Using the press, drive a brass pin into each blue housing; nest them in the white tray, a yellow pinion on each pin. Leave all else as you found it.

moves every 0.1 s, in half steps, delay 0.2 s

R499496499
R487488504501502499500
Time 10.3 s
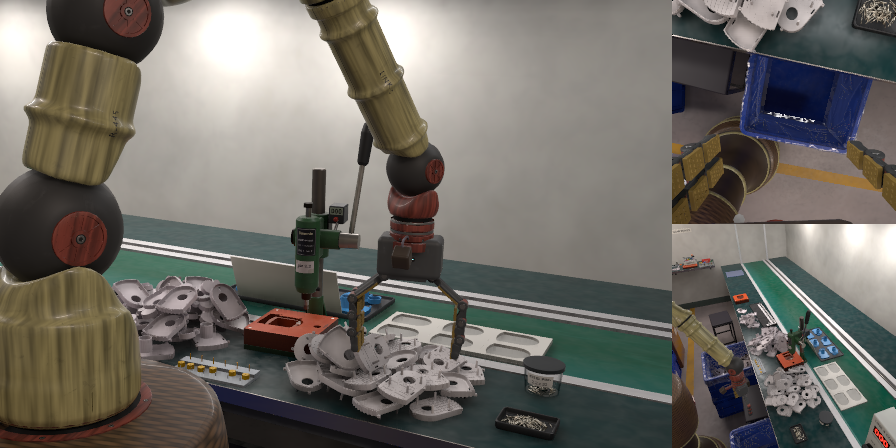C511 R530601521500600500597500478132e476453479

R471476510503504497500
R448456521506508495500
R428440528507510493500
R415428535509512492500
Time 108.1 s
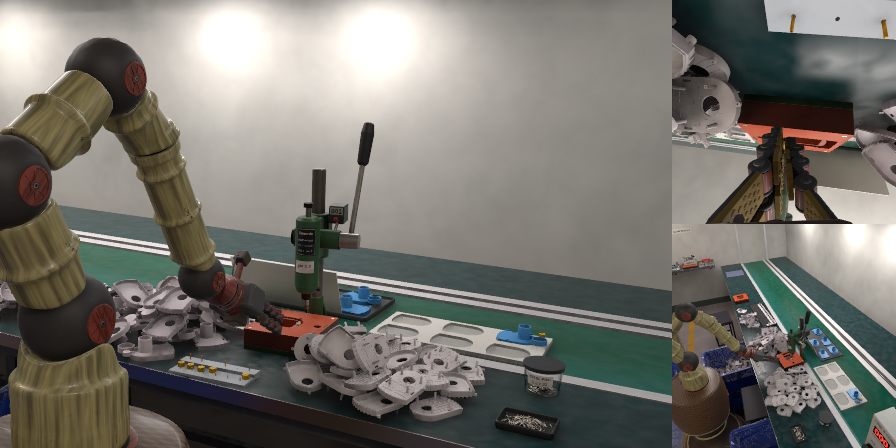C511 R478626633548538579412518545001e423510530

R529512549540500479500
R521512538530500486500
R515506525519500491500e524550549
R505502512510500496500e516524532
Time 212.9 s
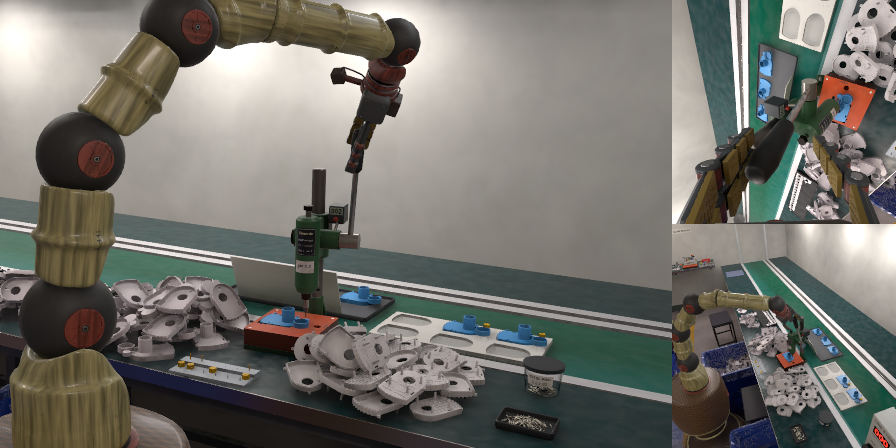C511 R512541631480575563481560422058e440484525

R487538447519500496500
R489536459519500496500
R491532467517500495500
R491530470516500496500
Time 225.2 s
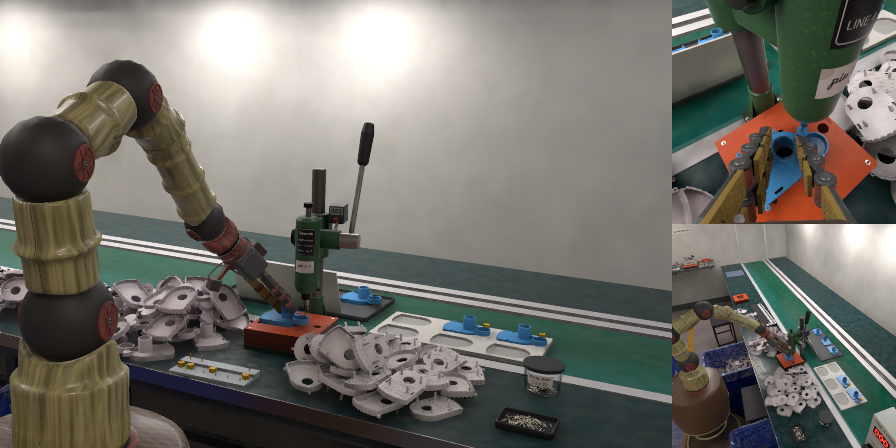C511 R477624653558571539555500417029e419511545

R443448411501486499500
R460462412500482500500
R470500411499480501500
R472532417497482500500
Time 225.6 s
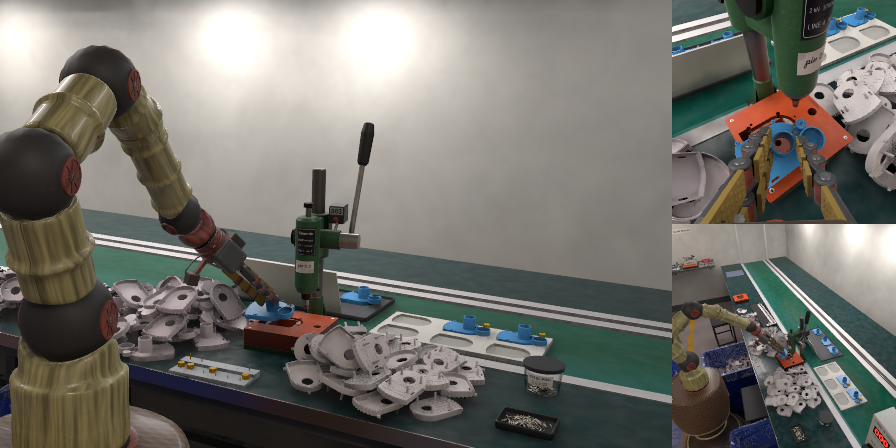C511 R465615638556570545563501422027e414504525

R477558434499486501500
R485570457500490500500
R492572480e502534514
R498564491e506522536
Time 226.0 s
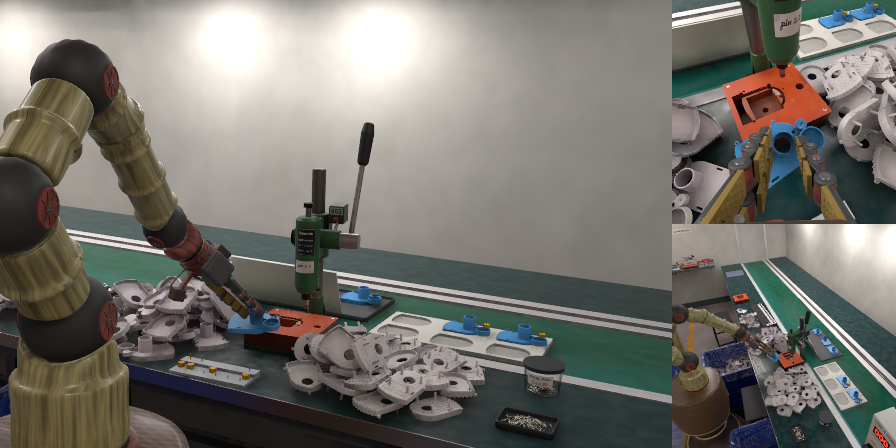C511 R461623626551570550570500429027e412508513

R500544497e506512536
R500528497e505510523
R499510496e504504513
R499508493e502502509
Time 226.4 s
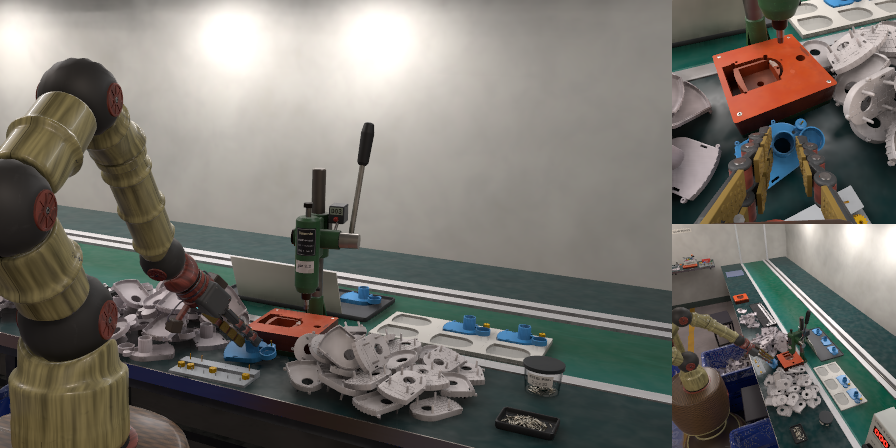C511 R461635625551570551571500429028e413512518

Re504500507
hold
hold
R499506493497500503511
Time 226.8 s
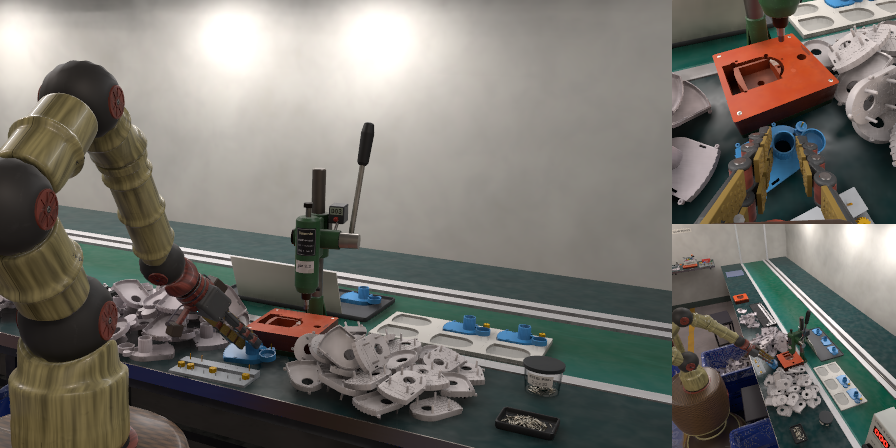C511 R460635625551569551571500429028e413512519

hold
hold
hold
hold
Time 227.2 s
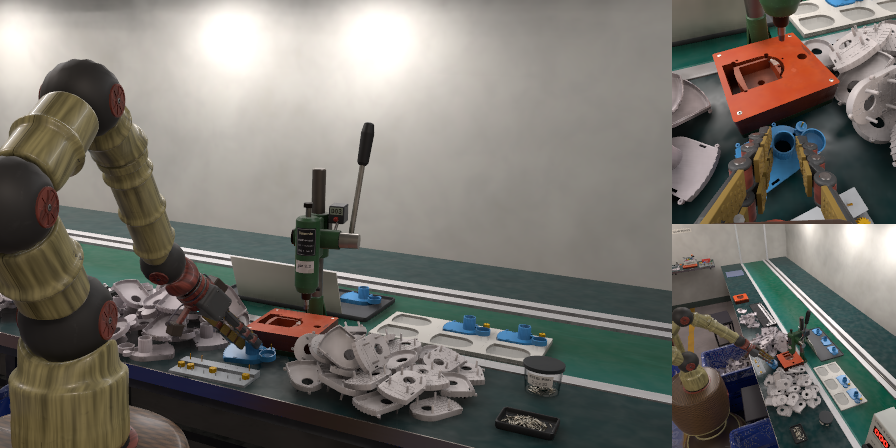C511 R460636625550570551571500430029e413512519

hold
hold
hold
hold
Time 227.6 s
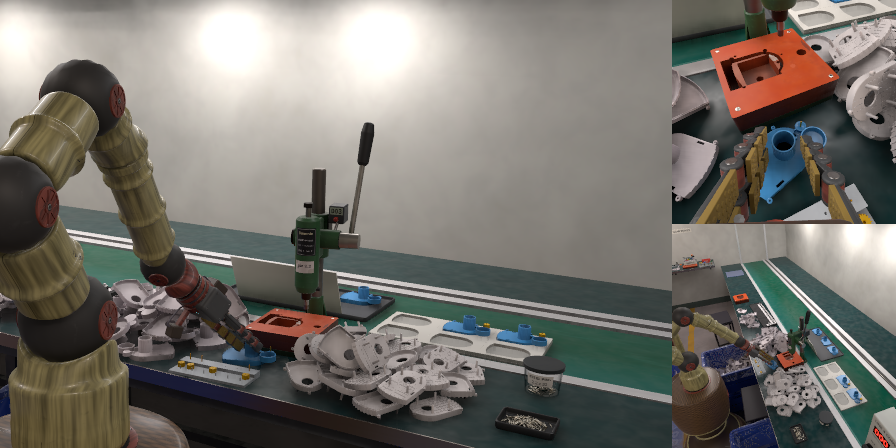C511 R460636624550570550571500429039e413512519

hold
R493482487
R486466473499504499479
R482456446489510497500
R488462419479518495500
R496476395468526494500
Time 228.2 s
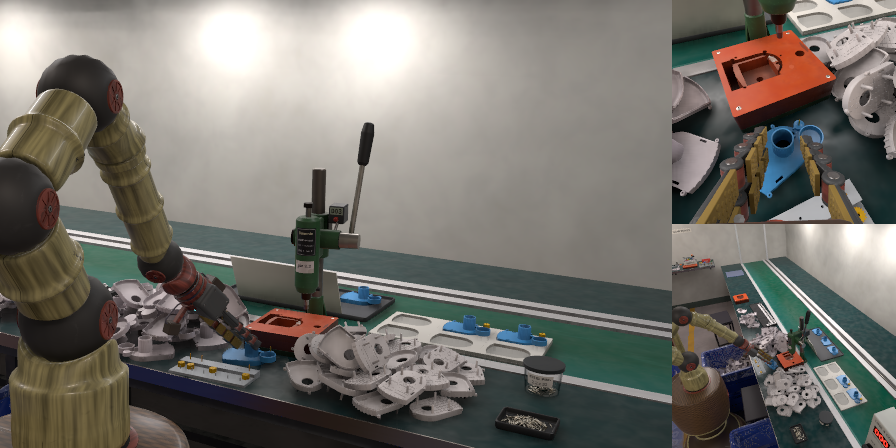C511 R458632621551571549570499428039e412506516

R500490383459530494500
R498498380455528498500
R490502392456522508500
R471508445468504530500
